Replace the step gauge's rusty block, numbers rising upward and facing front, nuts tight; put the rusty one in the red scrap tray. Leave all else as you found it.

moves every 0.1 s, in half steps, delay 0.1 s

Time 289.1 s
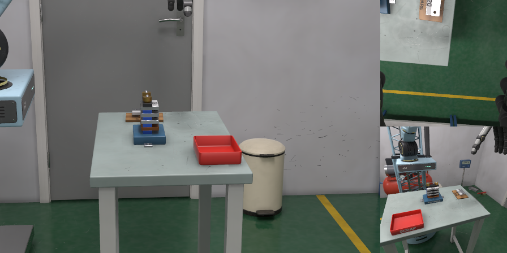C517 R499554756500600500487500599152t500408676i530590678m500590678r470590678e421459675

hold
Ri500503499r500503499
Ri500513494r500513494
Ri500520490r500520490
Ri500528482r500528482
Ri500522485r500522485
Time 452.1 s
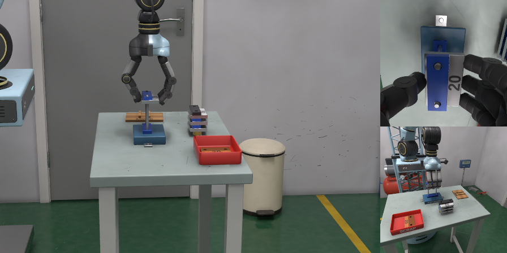C517 R475609684500600500600500508045t500465676i530533678m500533678r470533678e402451671

R500556500
R500560500
R500558500
R500550500
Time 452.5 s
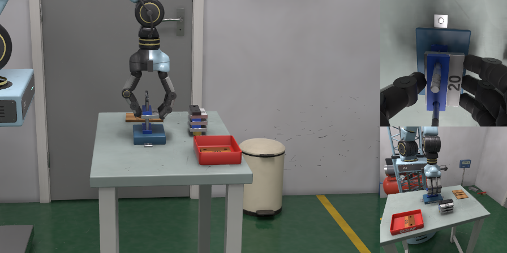C517 R475621684500600499600500508045t500465676i530533678m500533678r470533678e410455677

R500534500
R500520500
R500508500
hold
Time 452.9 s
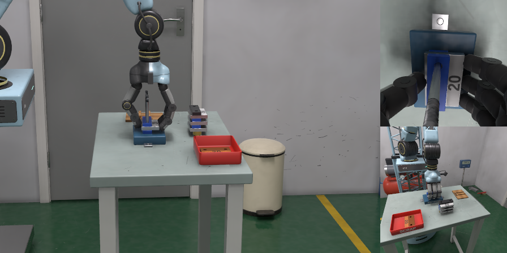C517 R475628684500600499600500508045t500465676i530532678m500533678r470533678e417459680

hold
R500500500t500515496i500492498m500493498r500492498
Rt500505499i500497500m500498500r500497500
Rt500499500i500501500m500501500r500501500
hold
Rt500499500i500501500m500501500r500501500
Ri500501500m500501500r500501500
Rt500497500i500503500m500503500r500503500
Rt500493500i500507500m500507500r500507500
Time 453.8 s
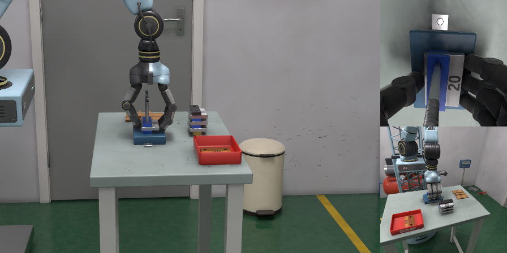C517 R475628684500600500600500508049t500462676i530534678m500535678r470535678e418459680

Rt500490500i500508500m500508500r500508500
Rt500493500i500507500
Rm500504500
Rt500499500
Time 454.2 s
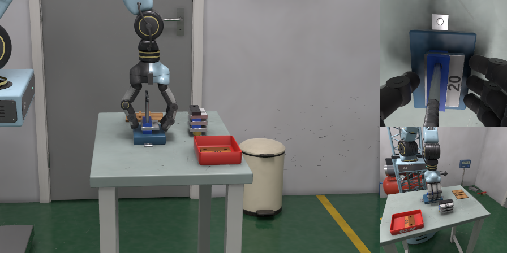C517 R475628684500600500600500508064t500455676i530542678m500542678r470542678e418459680

Rr500501500
hold
R500496500
R500476500
R500450500
R498426500
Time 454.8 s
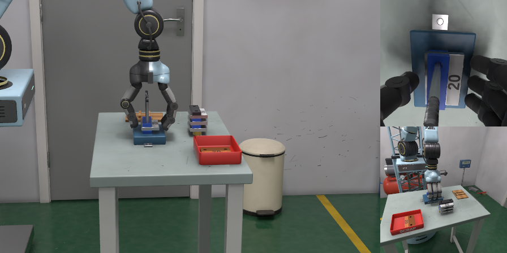C517 R475627684500600500600500508066t500454676i530543678m500543678r470543678e416458679

R498412498
R500406498
R502410500
R509426504
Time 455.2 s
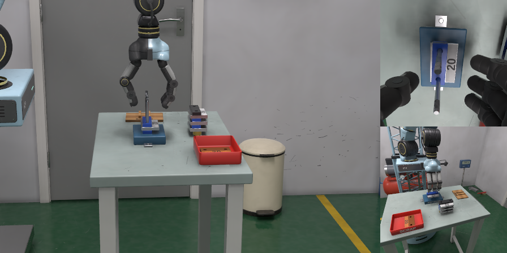C517 R475609684501600500600499508066t500454676i530543678m500543678r470543678e402451671

R520448511
R540480521
R561506530
R585522543e568534564
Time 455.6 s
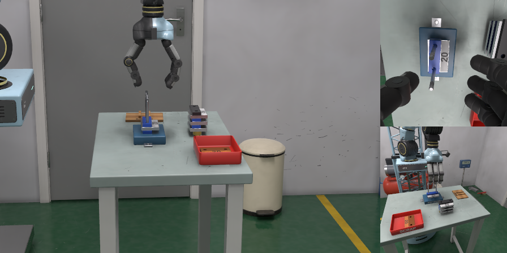C517 R479598686501600500600499508066t500454676i530543678m500543678r470543678e397449668

R601524551e581544571
R601524551e578546562
R591522544502502498500e569542548
R566516533
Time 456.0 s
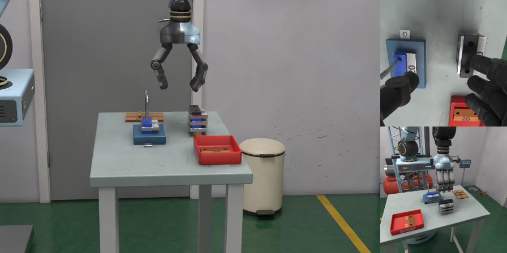C517 R499603696499600499600501508066t500454676i530543678m500543678r470543678e413457681

R544510522
R523506509500500498500
hold
hold
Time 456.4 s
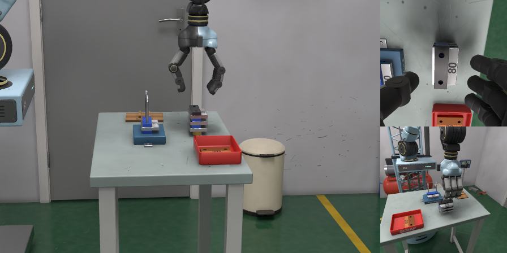C517 R509605701500600500600500508066t500454676i530543678m500543678r470543678e421462686

hold
R501518496
R500538490
R500556490
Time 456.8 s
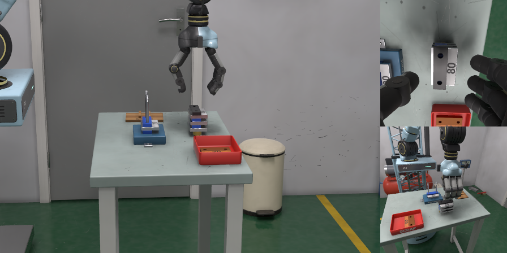C517 R509606701500600500600500508066t500454676i530543678m500543678r470543678e422463687

R502560492
R501562496
R500562498
R498560500
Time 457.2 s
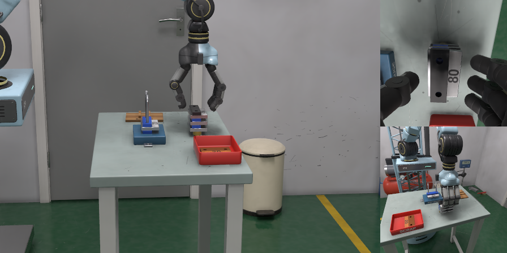C517 R509619699500600500600500508066t500454676i530543678m500543678r470543678e428467689

R498556500
R500548500
R500536500
R500520498
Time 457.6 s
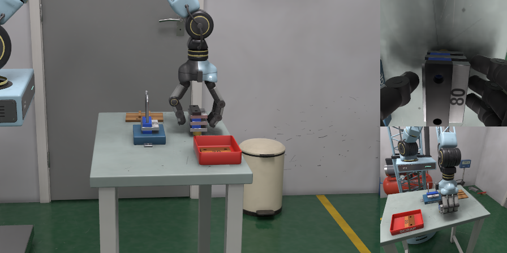C517 R509631699500600500600500508066t500454676i530543678m500543678r470543678e435473691

hold
R500498500
hold
hold
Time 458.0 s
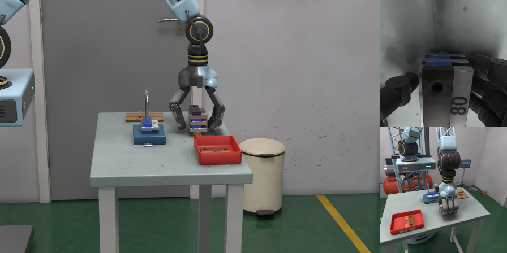C517 R509633699500600500600500508066t500454676i530543678m500543678r470543678e437474692

hold
Rt500504500i500497500m500496500r500496500
Rt500507500i500493500m500493500r500493500
Rt500510500i500490500m500490500r500490500
Rt500512500i500488500m500489500r500489500
Rt500512500i500488500m500488500r500488500
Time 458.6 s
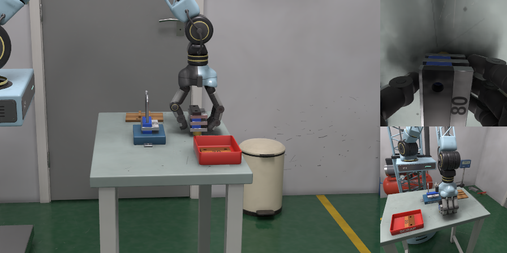C517 R509633699500600500600500508052t500461676i530536678m500536678r470536678e436474692

Rt500501500i500501500m500500499r500499500
Rt500509497i500498499m500497498r500496498
Rt500518494i500493497m500492497r500492497
Rt500522492i500489497m500488497r500488496
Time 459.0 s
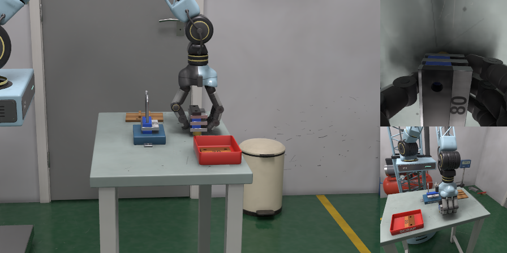C517 R509633699500600500600500508046t500465676i530534678m500534678r470534678e436474692

hold
Rt500523493i500486497m500486497r500485497
hold
R500488500
R498472500
R493450496
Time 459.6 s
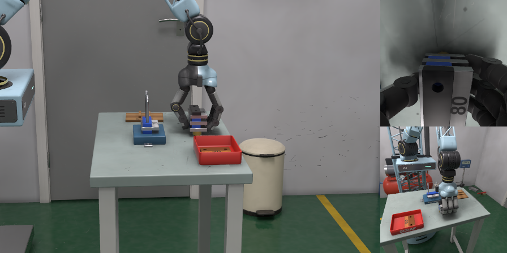C517 R509633699500600500600500508044t500466676i530533678m500533678r470533678e436474692

R482432490
R465422480e442454477
R449428472e435452471
R434432465
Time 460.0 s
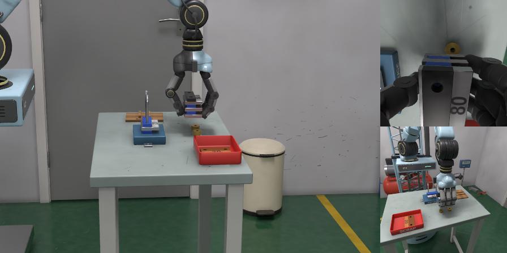C517 R504620697500600500600500508044t500465676i530533678m500533678r470533678e428467688

R421432458
R418428455
R418430455
R429438460
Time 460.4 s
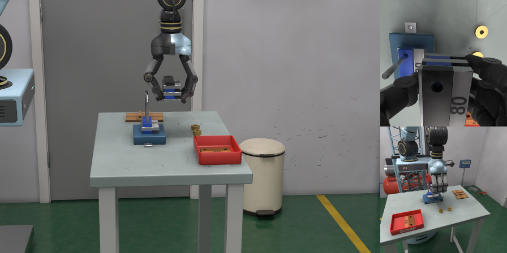C517 R488607688501600500600499508044t500465676i530533678m500533678r470533678e411455678

R439446468
R456458476
R469468483
R482480490
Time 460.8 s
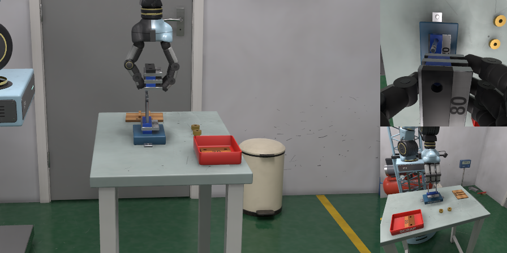C517 R476598682501600501600499508044t500465676i530532678m500533678r470533678e396448666

R493488496
hold
hold
R500504508
